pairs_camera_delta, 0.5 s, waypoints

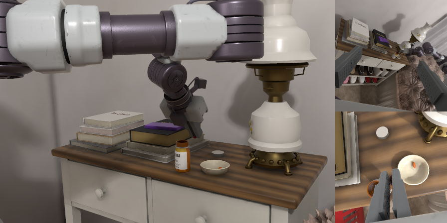R 82 67 934, 37 68 64, 82 8 -56, 7. L -615 -197 839, 89 12 45, 46 -29 -84, 104. Camera 1145, -3 -99 -17

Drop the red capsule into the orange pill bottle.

R: position x=-35 y=+6 z=+16 rotation rx=-0.4 ry=+0.2 rz=-0.1 grip=-2 | L: position x=+0 y=+0 z=+0 rotation rx=+0.1 ry=+0.0 rz=+0.0
